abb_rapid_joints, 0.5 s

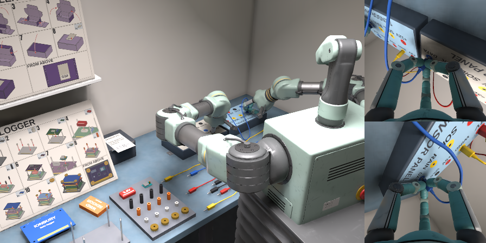R joints 79 44 -93 80 66 -45 45, 727 -276 68, 72 15 -68, 63 28 72, 5, tips 0 -7 141, 13 4 143, -10 3 143. L joints 81 10 -94 77 63 -61 64, 680 -69 69, 62 -31 -72, -58 45 -68, 5, tips 0 7 142, 10 -5 144, -13 -4 144. Torso joints 368. Base. Camera -603 701 910, 78 -38 -49, -44 -90 0
T_ROB_R: MoveAbsJ [79.3,44.0,-92.6,79.9,65.9,-44.5,44.6], vmax, fine, tool0;
T_ROB_R: g_MoveTo 4.9;
T_ROB_R: Set_thumb [0.0,-7.3,141.0];
T_ROB_R: Set_index [12.5,3.8,143.3];
T_ROB_R: Set_middle [-10.5,3.0,143.1];
T_ROB_L: MoveAbsJ [80.9,9.9,-94.3,77.1,63.5,-61.2,64.3], vmax, fine, tool0;
T_ROB_L: g_MoveTo 5.1;
T_ROB_L: Set_thumb [0.0,7.0,142.4];
T_ROB_L: Set_index [9.9,-5.1,144.0];
T_ROB_L: Set_middle [-12.9,-4.2,144.2];
Set_torso [368.4];
Set_base [0.0,0.0,0.0];

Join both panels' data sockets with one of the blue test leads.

T_ROB_R: MoveAbsJ [79.5,44.1,-92.6,80.5,66.0,-45.2,45.1], vmax, fine, tool0;
T_ROB_R: g_MoveTo 22.9;
T_ROB_R: Set_thumb [0.0,-22.5,146.4];
T_ROB_R: Set_index [18.7,10.6,146.5];
T_ROB_R: Set_middle [-18.8,10.4,146.4];
T_ROB_L: MoveAbsJ [81.1,9.8,-94.3,77.4,63.9,-61.8,64.8], vmax, fine, tool0;
T_ROB_L: g_MoveTo 9.8;
T_ROB_L: Set_thumb [0.0,10.3,142.6];
T_ROB_L: Set_index [12.9,-6.8,143.9];
T_ROB_L: Set_middle [-15.7,-5.9,144.1];
